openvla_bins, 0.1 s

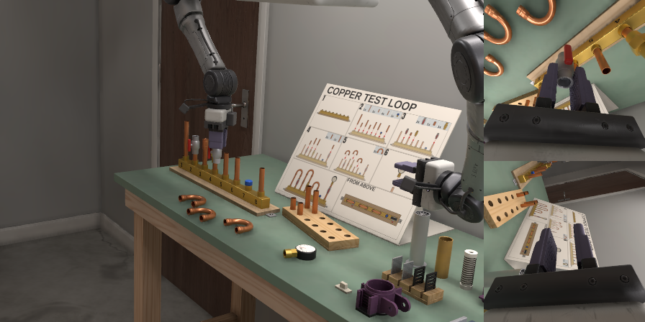R 338 28 1310, -57 -23 79, 4 -97 -26, 27. L -69 -50 1782, -5 96 26, 29 -24 93, 20. Base. Camera 586, 5 -96 -26

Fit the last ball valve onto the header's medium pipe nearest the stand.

128 128 128 128 128 128 72 140 126 119 129 104 122 1 128 128 128
